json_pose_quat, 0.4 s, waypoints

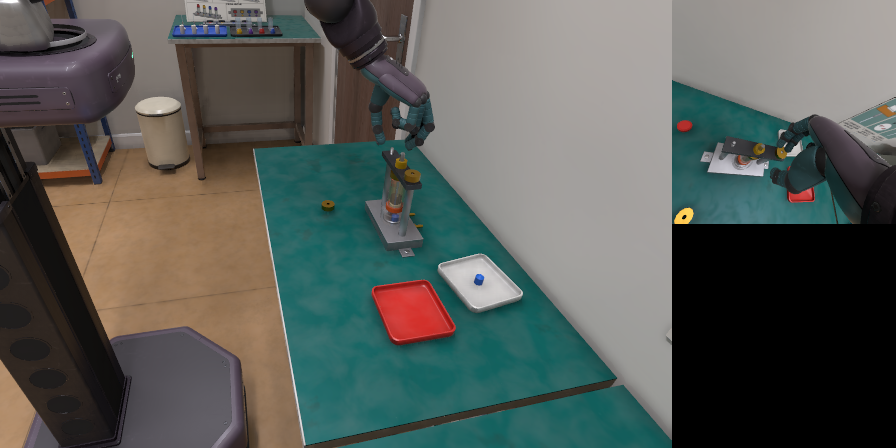R 562 -85 198, 0 0 -100, 94 -35 -1, 31, tips 15 24 125, 24 70 126, 6 71 125, -10 40 66, -21 39 60. Base. Camera 306 -677 485, 21 78 -59, 97 -23 5
{"arm": {"position": [0.562, -0.085, 0.198], "rotation": [0.002, -0.822, -0.570, 0.001], "gripper": 0.031, "thumb": [0.015, 0.024, 0.125], "index": [0.024, 0.070, 0.126], "middle": [0.006, 0.071, 0.125], "ring": [-0.010, 0.040, 0.066], "little": [-0.021, 0.039, 0.060]}, "base": [0.000, 0.000, 0.000]}

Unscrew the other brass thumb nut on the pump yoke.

{"arm": {"position": [0.587, -0.117, 0.162], "rotation": [-0.001, -0.850, -0.527, -0.001], "gripper": 0.032, "middle": [0.006, 0.070, 0.126], "little": [-0.021, 0.040, 0.059]}}
